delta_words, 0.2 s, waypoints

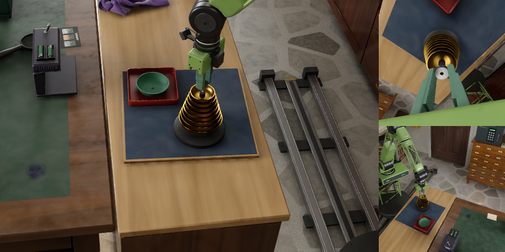R 94 1145 1261, 0 100 0, 53 0 85, 24. Camera 1332, 4 72 70, 100 -5 0

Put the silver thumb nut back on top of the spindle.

R down 4 tipaway 0 close 2
